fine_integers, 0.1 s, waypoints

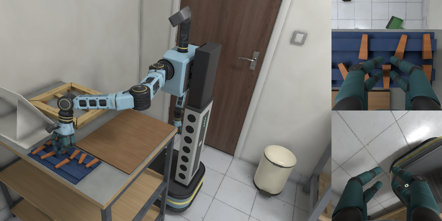R 149 -281 373, 0 0 -100, -83 56 0, 20, tips 19 -18 131, 19 18 131, -19 18 131, -19 -18 131. L 237 757 887, 0 31 -95, 100 0 0, 11, tips 19 14 131, 19 -14 131, -19 -14 131, -19 14 131. Base. Camera -518 1255 1634, 39 -75 -53, -86 -50 8
14934,-28063,37323,14728,-27713,-37,1968,1857,-1785,13129,1857,1802,13127,-1857,1801,13127,-1857,-1799,13128,23736,75669,88681,-20531,-20444,-3226,1109,1856,1371,13089,1857,-1359,13089,-1857,-1361,13085,-1857,1373,13085,0,0,0

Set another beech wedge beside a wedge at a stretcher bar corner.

14926,-28110,37280,14728,-27713,-51,1982,1857,-1816,13134,1857,1832,13152,-1857,1832,13152,-1857,-1829,13153,23725,75671,88614,-20659,-20430,-3241,1149,1856,1389,13096,1857,-1391,13100,-1857,-1358,13108,-1857,1423,13118,-8,-5,0
